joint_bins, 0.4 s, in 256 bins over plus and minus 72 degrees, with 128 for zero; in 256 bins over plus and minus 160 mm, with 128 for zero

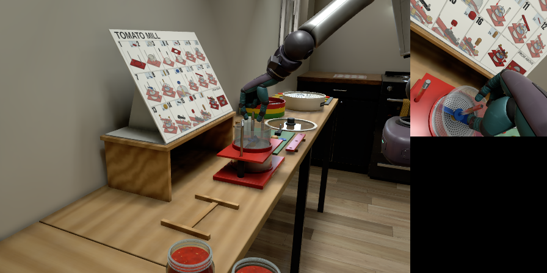R joints 2 21 38 111 -67 38 86, 509 193 172, 2 -1 -100, 99 -10 2, 15, tips 15 26 124, 15 67 126, 6 44 73, -10 40 66, -21 39 59. Torso joints 708. Base. Camera 195 1102 395, 44 -85 -29, -89 -46 0

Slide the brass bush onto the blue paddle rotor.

131 124 131 125 137 130 118 40 128 128 128 128 128 128 128 128 129 128 128 128 128 128 128 128 128 128 128
